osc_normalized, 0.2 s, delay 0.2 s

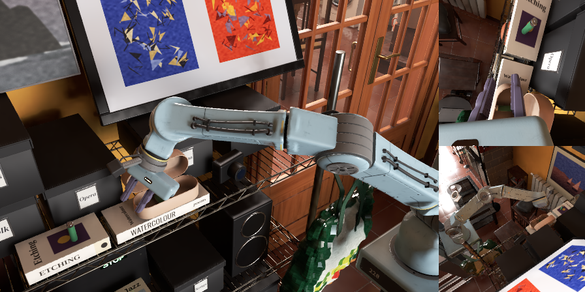R 710 -343 114, 55 -12 -83, 40 -83 39, 28. Base. Camera 910 285 673, -47 -68 -56, -82 57 0

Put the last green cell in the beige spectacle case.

[0.083, -0.018, 0.009, 0.169, -0.226, -0.260, 0.21, 0.000, 0.000, 0.000]
